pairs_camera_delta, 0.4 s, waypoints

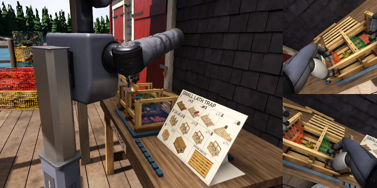R -63 -67 1238, -13 86 50, 96 -3 29, 4, tips 15 36 124, 24 54 126, 7 56 125, -10 43 55, -22 42 51. L -119 -146 1374, 1 98 21, -94 8 -33, 30, tips 15 -24 125, 24 -69 125, 6 -69 126, -10 -40 66, -21 -39 59. Base. Camera 545, 2 -96 -27

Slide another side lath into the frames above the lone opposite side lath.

R: position x=+0 y=+20 z=+5 rotation rx=+0.2 ry=-0.1 rz=+0.4 grip=-4 thumb thumb_x=+4 thumb_y=+20 thumb_z=-7 index index_x=-2 index_y=-13 index_z=-5 middle middle_x=-1 middle_y=-9 middle_z=-4 ring ring_x=+0 ring_y=-1 ring_z=+1 little little_x=+0 little_y=+0 little_z=+0 | L: position x=-1 y=+46 z=+12 rotation rx=-0.1 ry=+0.0 rz=+0.1 grip=-4 thumb thumb_x=+0 thumb_y=-2 thumb_z=+0 index index_x=+0 index_y=+2 index_z=+0 middle middle_x=+0 middle_y=+2 middle_z=+0 ring ring_x=+0 ring_y=+0 ring_z=+0 little little_x=+0 little_y=+0 little_z=+0 | base forward=+0 left=+0 turn_left=+0.0
